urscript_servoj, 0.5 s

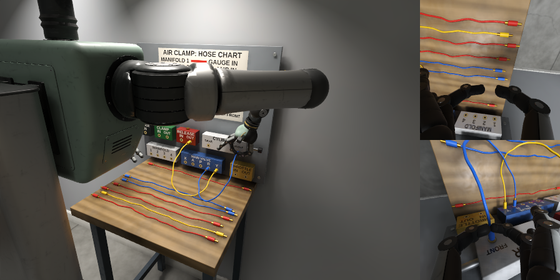R joints 91 50 -101 88 -64 14 41, 594 -241 177, 7 34 -94, -1 94 34, 0, tips 0 -9 132, 23 79 145, 0 8 135, -23 78 145. L joints 95 57 -111 134 -71 -12 75, 382 225 148, 6 -7 -100, -1 100 -7, 16, tips 0 17 129, 23 -102 129, 0 -16 130, -23 -101 131. Torso joints 865. Base. Camera -296 -495 604, 85 37 -37, 41 -91 3
servoj([1.5927, 0.8679, -1.7585, 1.5436, -1.1144, 0.2362, 0.7142]) # right
rq_move(255) # right
set_thumb([0.000, -0.009, 0.132]) # right
set_index([0.023, 0.079, 0.145]) # right
set_middle([0.000, 0.008, 0.135]) # right
set_ring([-0.023, 0.078, 0.145]) # right
servoj([1.6666, 0.9897, -1.9341, 2.3375, -1.2389, -0.2014, 1.3119]) # left
rq_move(223) # left
set_thumb([0.000, 0.017, 0.129]) # left
set_index([0.023, -0.102, 0.129]) # left
set_middle([0.000, -0.016, 0.130]) # left
set_ring([-0.023, -0.101, 0.131]) # left
set_torso([0.865])
set_base([0.000, 0.000, 0.0000])

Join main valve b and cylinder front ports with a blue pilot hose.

servoj([1.5915, 0.8766, -1.7549, 1.5571, -1.1087, 0.2264, 0.7181]) # right
rq_move(224) # right
set_thumb([0.000, -0.018, 0.130]) # right
set_index([0.023, 0.100, 0.132]) # right
set_middle([0.000, 0.017, 0.130]) # right
set_ring([-0.023, 0.101, 0.132]) # right
servoj([1.6669, 0.9901, -1.9340, 2.3394, -1.2394, -0.2025, 1.3137]) # left
set_middle([0.000, -0.017, 0.130]) # left
set_ring([-0.023, -0.103, 0.128]) # left
set_base([-0.001, 0.000, -0.0008])
